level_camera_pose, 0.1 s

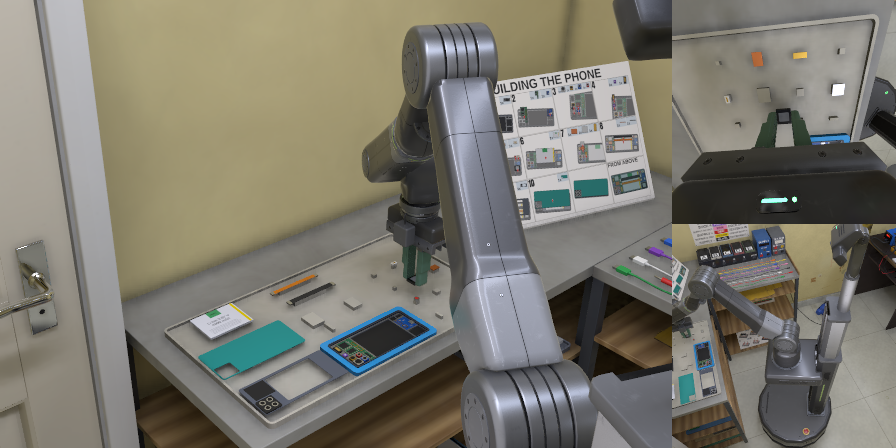R 148 823 1315, 0 100 1, 65 1 -76, 20. Base. Camera 866, 1 48 88, 100 -1 0
R537706579500600501565501424020 B500500500

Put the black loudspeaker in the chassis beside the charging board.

R537705566500600500565500424018
